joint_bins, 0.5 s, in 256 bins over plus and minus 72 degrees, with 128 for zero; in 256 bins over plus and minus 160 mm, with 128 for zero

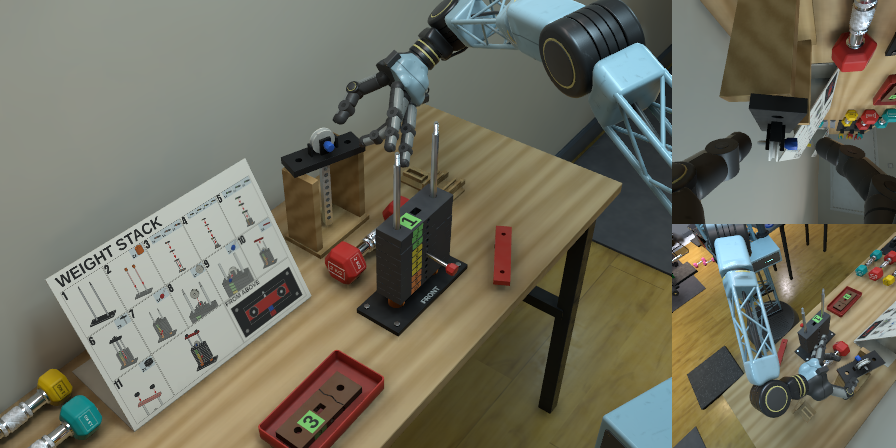R joints 0 63 -13 55 68 86 149, 942 148 243, -2 84 -54, -100 -4 -3, 64, tips 0 -45 176, 30 125 157, 0 43 178, -30 125 157. Torso joints 530. Camera -248 825 1186, 67 -35 -66, -49 -87 -4

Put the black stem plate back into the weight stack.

126 129 126 128 129 127 129 107 128 128 128 128 128 128 128 128 128 128 128 128 129
